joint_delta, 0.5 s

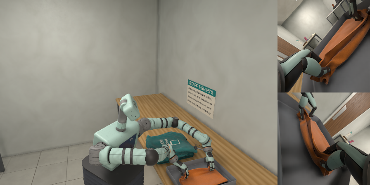R joints 114 1 -97 83 84 -101 150, 476 175 30, 19 -1 -98, 98 -6 19, 3, tips 9 36 102, 18 50 105, 4 53 106. L joints 54 76 -46 83 130 -49 -35, 602 339 31, 14 -16 -98, -66 72 -21, 0, tips 17 -34 104, 14 -48 105, 3 -45 103. Torso joints 163. Base. Camera 832 -830 960, -56 77 -31, 81 58 -1

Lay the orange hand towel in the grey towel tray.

R497506510513503513482524t505483503i500507500m500504499 L517518469507503491509519t496511500i504493500m500490502 T501
